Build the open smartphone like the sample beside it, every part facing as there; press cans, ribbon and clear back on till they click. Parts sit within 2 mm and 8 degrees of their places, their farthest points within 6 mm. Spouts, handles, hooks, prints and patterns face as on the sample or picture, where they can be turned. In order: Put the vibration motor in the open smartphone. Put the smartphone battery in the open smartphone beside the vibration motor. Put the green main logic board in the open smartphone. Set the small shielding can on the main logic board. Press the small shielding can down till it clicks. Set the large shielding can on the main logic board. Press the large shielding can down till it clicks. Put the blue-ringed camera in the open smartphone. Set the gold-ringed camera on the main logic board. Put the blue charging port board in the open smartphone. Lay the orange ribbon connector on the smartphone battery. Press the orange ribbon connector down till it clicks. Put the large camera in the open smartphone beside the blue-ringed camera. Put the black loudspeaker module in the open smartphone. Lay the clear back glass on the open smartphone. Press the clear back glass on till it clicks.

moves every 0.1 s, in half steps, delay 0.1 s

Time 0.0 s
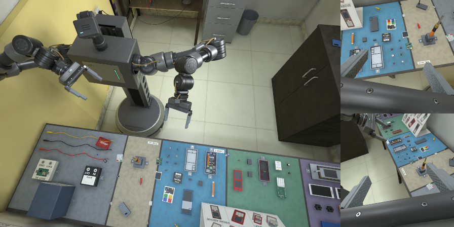C566 R402663352576553463462490408110e292640362 L497703323483570431412521543110e550667414

hold
R500496500 L500496500
R500488500e500488500 L500488500e500490500
R500478500e500476500 L500478500e500478500
R498466501e499464498 L500466500e500464500
R498456501e500456500 L498456501e500456500
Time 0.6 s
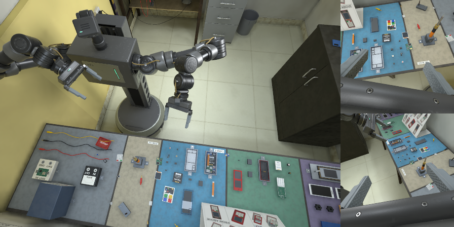C566 R403661352576553463462490408110e292638362 L497701323483570431412520543110e550665414

R498446501e501450502 L498446501e500450500
R501442502e502448504 L498442501e498448501
R501446502e502450504 L500446500e498450501
R500456500e500456500 L500454500e500456500
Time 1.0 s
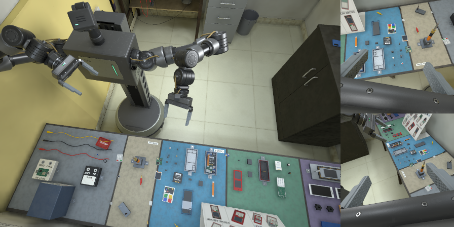C566 R402651352576553463462490408110e292628363 L497691323483570431412520543110e550656414

R500458500e499458498 L500456500e500458500
R499460498e499458498 L500458500e500458500
R500456500e500454500 L500456500e500456500
R500454500e500454500 L500454500e500454500
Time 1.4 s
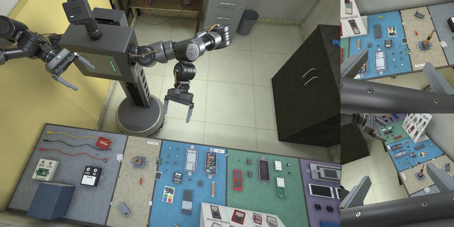C566 R402642352576553463462490408110e292620363 L497682323483570431412520543110e550647414

R501452502e500454500 L498452501e500454500
R500454500e500456500 L498456501e500456500
R498454501e500456500 L500456500e500456500
R498456501e500456500 L500456500e500456500
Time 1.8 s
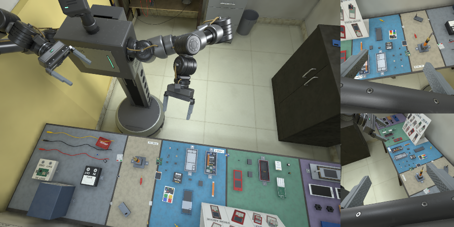C566 R403633352576553463462490408110e292611363 L497673323483570431412520543110e550638414

R500456500e500456500 L500454500e500456500
R500458500e500456500 L500458500e500458500
R500458500e500456500 L500458500e500456500
R500456500e500456500 L500456500e500456500
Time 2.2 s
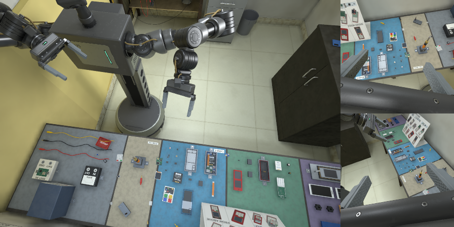C566 R402624352576553463462490408110e292602363 L497664323483570431412520543110e550629414

R500456500e500458500 L498456501e500456500
R498458501e500458500 L498458501e500458500
R498464501e499460498 L500464500e502460499
R500472500e499466494 L500472500e502466499
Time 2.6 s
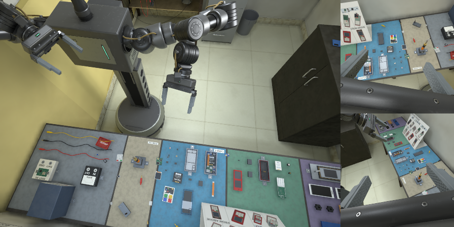C566 R402615352576553463462490408110e292593363 L497656323483570431412520543110e550621414

R500486500e500480496 L500484500
hold
hold
hold
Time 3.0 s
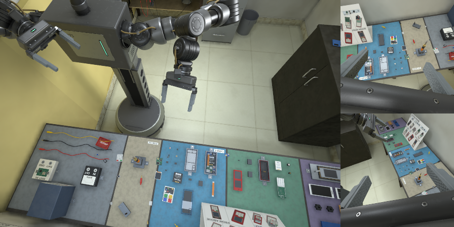C566 R402612352576553463462490408110e292589362 L497652323483570431412520543110e550616414

hold
hold
B500500502
L500500500 B500500508
B500500516
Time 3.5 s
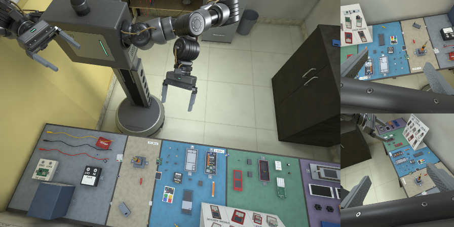C566 R403612352576553463462490408110e292589362 L497652324483570431412521543110e550616415

B500500525
R503498501 B500500532
L504500503 B500500539
B500500546
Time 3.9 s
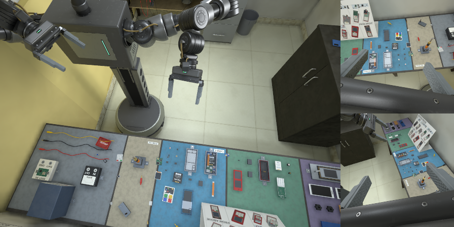C566 R409612353579553469470490405110e297589355 L506652332489570430409520535110e551616425

R501500502 B500500553
B500500559
L501498502 B500500564
B500500569
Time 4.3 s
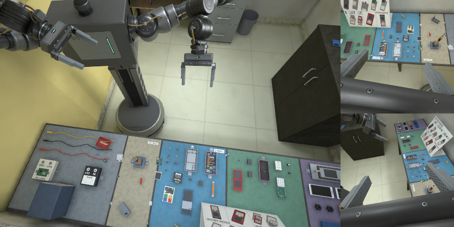C566 R423612356583553482486490402110e311589341 L522652351500570429404520520110e551616449

B500500574
R501498502 B500500577
L499500503 B500500580
B500500583
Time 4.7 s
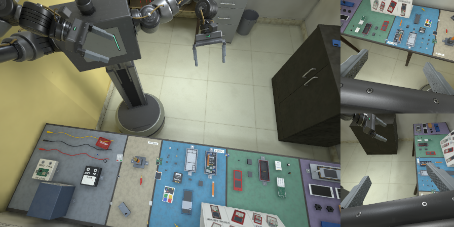C566 R441612364585553501508490401110e334589324 L538652381516570431402520498110e545616482

R501500502 B500500583
B500500585
B500500585
B500500583
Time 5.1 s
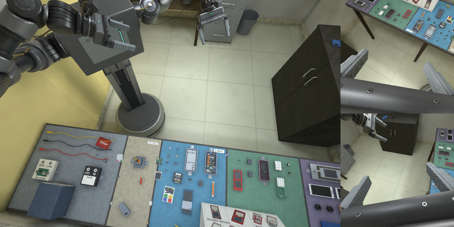C566 R458612377582553523532490406110e365589312 L548652418533570437406520474110e529616518

B500500582
B500500580
B500500576
B500500573
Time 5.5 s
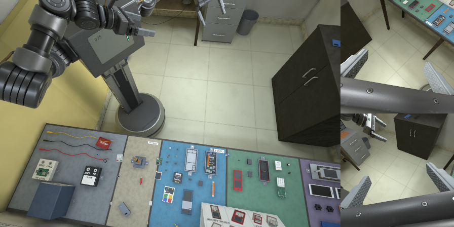C566 R471612393574553541554490416110e396589308 L548652455547570447415520452110e506616547

B500500569
B500500562
B500500556
R498500496 B500500550
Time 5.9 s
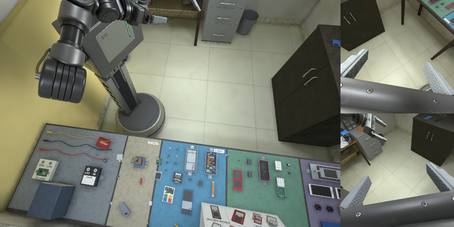C566 R478612409564553555569490429110e423589310 L541652484556570457426520436110e481616567

L500498496 B500500544
B500500536
B500500528
B500500521
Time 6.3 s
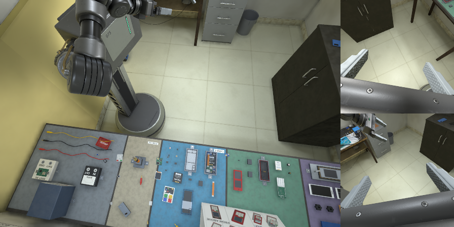C566 R481612418557553563578490438110e439589315 L535652501561570464434520427110e463616577

B500500513
R498500496 L501500497 B501500505
B506500501
B516500500
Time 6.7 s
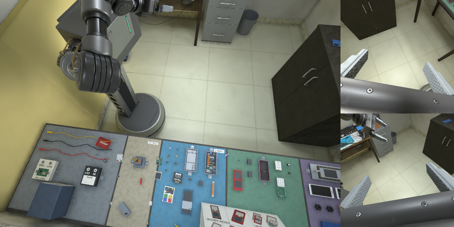C566 R482612421555553565580490441110e445589316 L533652506563570466437520425110e457616579

B528500500
B540500500
B549500500
B557500500
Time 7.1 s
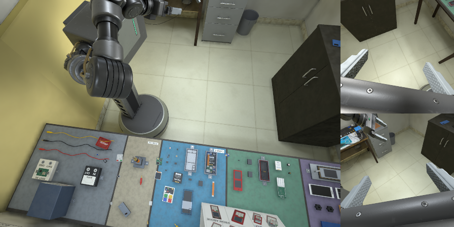C566 R493611416555553565580490441110e454589312 L544652501563570466437521425110e467616575

B562500500
B566500500
B566500500
B564500501
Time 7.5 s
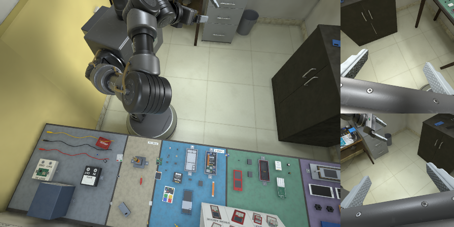C566 R518612404555553565580490441110e478589301 L569652489563570466437521425110e491616564

B560500501
B556500500
B548500500
B538500500
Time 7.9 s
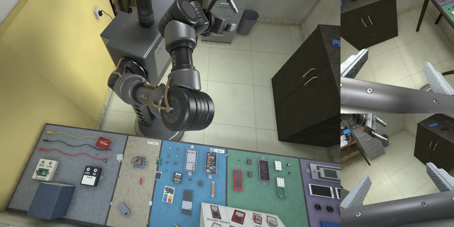C566 R542612394555553565580490441110e502589290 L593652478562571467437520425110e515616553

B526500500
R491496504 B515500500
B505500499
B500500492
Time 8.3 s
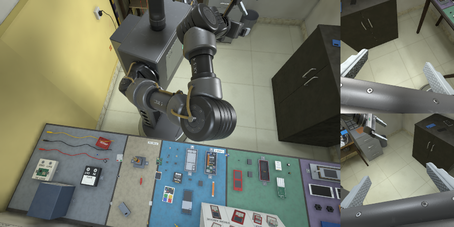C566 R552612389555553565580490441110e514589285 L602652474562571467437520425110e526616548

B499500482
B500500471
L505500493 B500500461
R505502491 L505500491 B500500453
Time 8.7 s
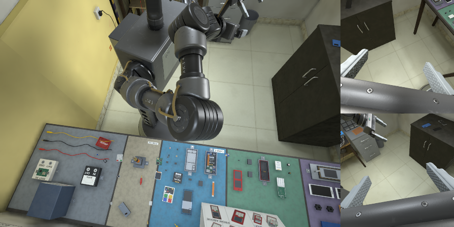C566 R549611385559553561576490436110e508589283 L605652467561570463432520429110e532616545

B500500445
B500500437
L496498500 B500500431
L499500498 B500500426
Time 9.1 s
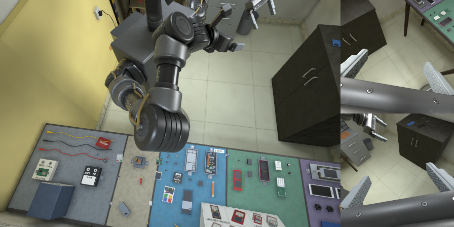C566 R544612371568553550564490424110e488589278 L614652441553570453421520442110e554616533

B500500422
B500500419
B500500419
B500500420
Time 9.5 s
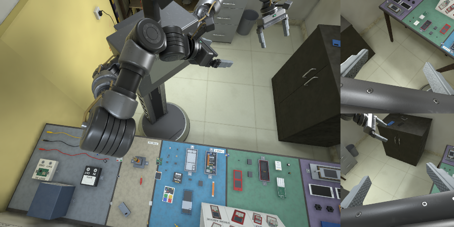C566 R534612353578553533544490411110e458589276 L618652405541571442410520462110e581616509

B500500419
L498498501 B500500423
B500500426
B500500432
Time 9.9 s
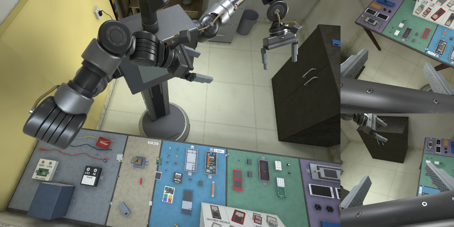C566 R520612339584553514522490403110e427589282 L613652370526570434403520484110e603616478

B500500438
B500500444
B500500453
L500500504 B500500461
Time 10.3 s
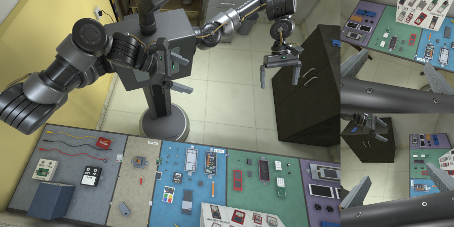C566 R507612330585553499505490401110e404589292 L605652344514570430402520502110e614616452

R501500502 L502500504 B500500471
B500500482
B500500492
R504500503 L502500504
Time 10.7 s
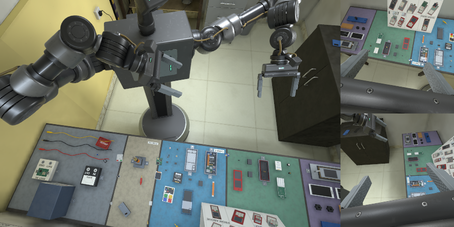C566 R501612328585553492497490401110e394589298 L599652334508570430403521509110e617616438

hold
hold
hold
hold
R499532489501504502460
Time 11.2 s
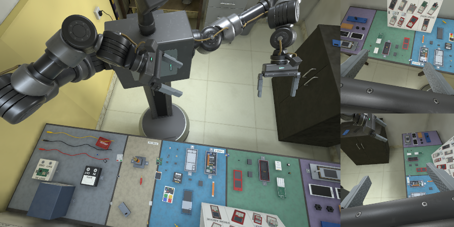C566 R501612328584553492497490401110e394589298 L600652334508570429403520509110e617616438

R499566480502510504460
R501596471503514507460
R501610464503516507500
R502618462504516509500
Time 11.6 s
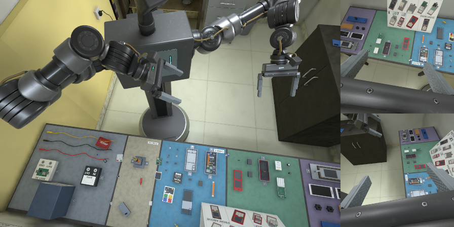C566 R501622325583555488492491401110e396593296 L600652334508570429403521509110e617616438

R500618462503516507500
R498616463503516507500
R498614463503518507460
R500616462504518509500e531548481
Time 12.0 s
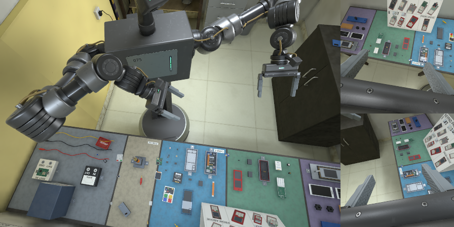C566 R502646317578559481481493402086e403604289 L600652334508570429403520509110e617616438

R500616462504518509500e528544484
R500618462503518507500e527556483
R500616462505516506500
R498616463505516506500
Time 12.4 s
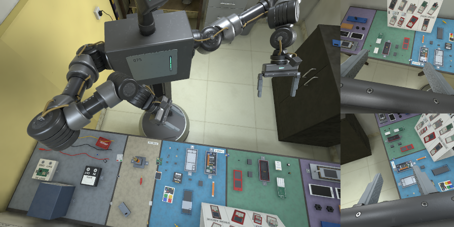C566 R502669310572564473470494405060e409615286 L600652334508570429403520509110e617616438

R498616463505518506500
R498618468505518506500
R500616471505516506500
R500618478505516506500
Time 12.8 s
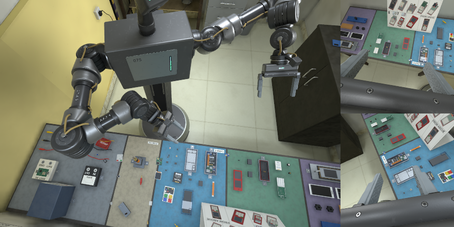C566 R502692302566568468459496409060e412635283 L600652334508570429403521509110e617616438

R499620483505516506500
R500620491507516505500
R497622495507518505500
R499614494506516504500
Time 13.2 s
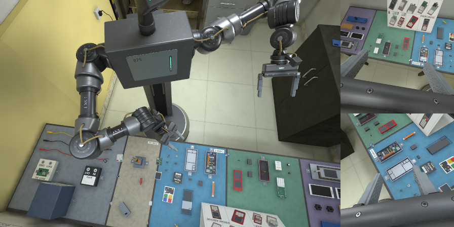C566 R502716299559573464450498414060e413657284 L600652334508570429403520509110e617616438

R498604492504514505500
R499584483504512503500
R499560479504510503500
R499532483
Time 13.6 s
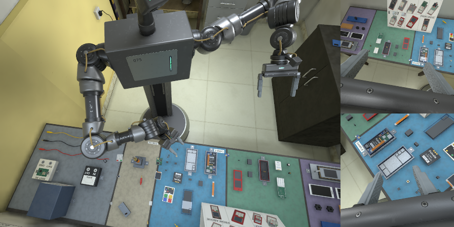C566 R502737297552576461441499419060e411675289 L600652334508570429403520509110e617616438

hold
hold
hold
hold
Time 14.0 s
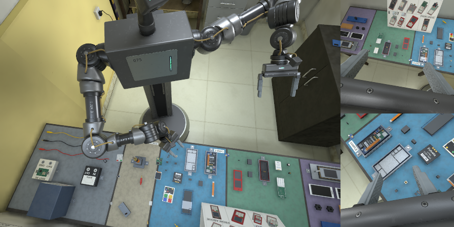C566 R502742295551577461439500421060e410678290 L600652334508570429403520509110e617616438

hold
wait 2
R484512512500498500460
R466526525499494498460
R446536539499490498460
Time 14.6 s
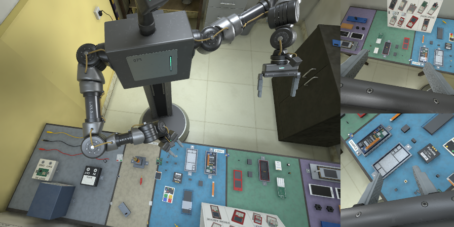C566 R500743296551577461440500420060e409678290 L600652334508570429403520509110e617616438

R433540545498488496465
R428542548498488496500
R431544546498488496500
R447550537499488498500
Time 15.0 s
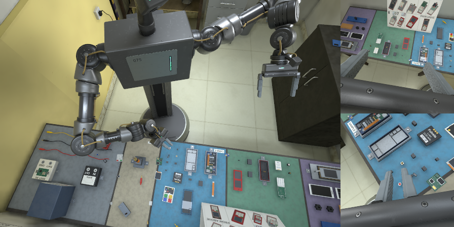C566 R487751305555575465446500416018e392685294 L599652334508570429403520509110e617616438

R464558526499490498500
R476552518499492498500
R480540514499492498500
R488520508
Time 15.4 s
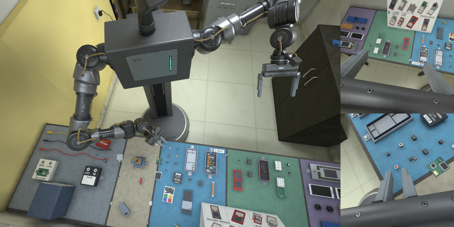C566 R480761310558575468452500412018e380693302 L600652334508570429403520509110e617616438

R495508503499498498500
hold
R500500500
hold
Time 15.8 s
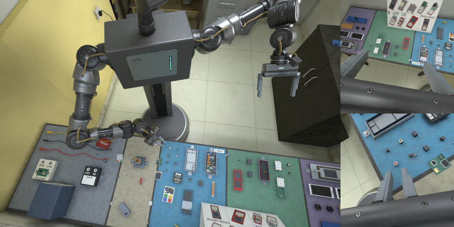C566 R479763310559574469453500412018e377695304 L600652334508570429403520509110e617616438

R508506498
R524514491
R537524485
R541528483
R535528485e541508494
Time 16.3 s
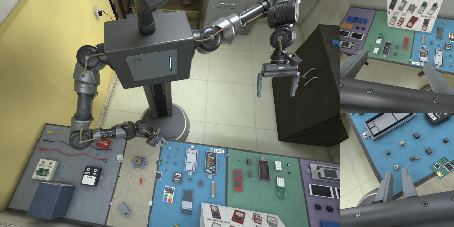C566 R483766309559574469453500412018e381696304 L599652334508570429403521509110e617616438

R527524487e535506494
R518520491e524506500
R509518496e512508503
R504512498e506506504
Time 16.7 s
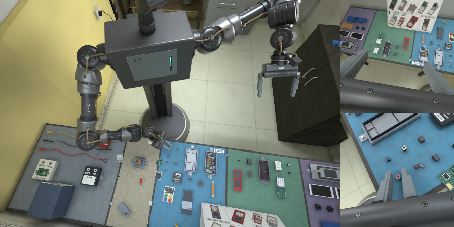C566 R489771306559574469453500412018e388698303 L600652334508570429403520509110e617616438

hold
R500500500
hold
R500500500500500500497
R500500500500500500496
